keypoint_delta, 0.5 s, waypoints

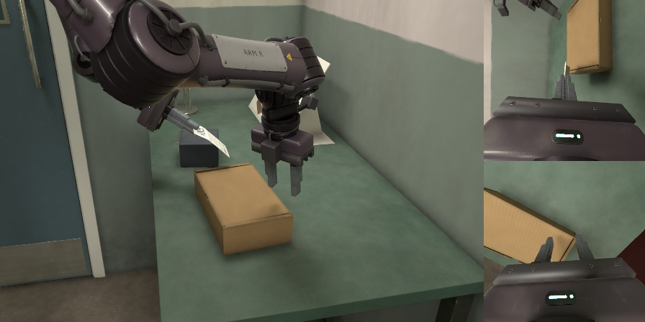R 85 414 762, 10 99 13, 78 1 -63, 44. L -113 373 963, 85 45 -26, -49 87 -8, 0. Base. Camera 532, 0 43 90, 100 -1 0

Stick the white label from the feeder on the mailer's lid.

R480495509502500490489500526 L551513390509493518510483520 B500500500
